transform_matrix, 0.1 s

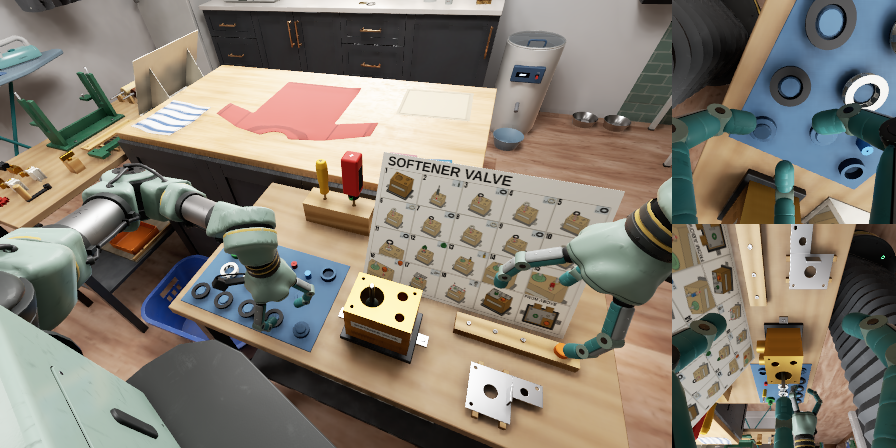R 515 -176 243, -8 26 -96, -97 20 14, 110, tips 0 -63 147, 55 31 147, -55 31 147. L 330 213 60, 0 0 -100, 22 98 0, 52, tips 0 34 135, 29 -17 135, -29 -16 135. Base. Camera 178 -125 651, 49 49 -72, 64 -76 -8
right matrix: -0.229 -0.970 -0.084 0.515 -0.943 0.200 0.264 -0.176 -0.240 0.139 -0.961 0.243; gripper: 0.110; thumb: 0.000 -0.063 0.147; index: 0.055 0.031 0.147; middle: -0.055 0.031 0.147
left matrix: -0.976 0.218 0.004 0.330 0.218 0.976 -0.002 0.213 -0.004 -0.001 -1.000 0.060; gripper: 0.052; thumb: 0.000 0.034 0.135; index: 0.029 -0.017 0.135; middle: -0.029 -0.016 0.135
base: 0.000 0.000 0.000

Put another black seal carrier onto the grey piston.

right matrix: -0.229 -0.970 -0.084 0.515 -0.944 0.200 0.264 -0.176 -0.239 0.140 -0.961 0.243; index: 0.055 0.031 0.146; middle: -0.055 0.031 0.146
left matrix: -0.976 0.218 0.004 0.314 0.218 0.976 0.000 0.236 -0.004 0.001 -1.000 0.035; index: 0.030 -0.016 0.134; middle: -0.030 -0.017 0.135
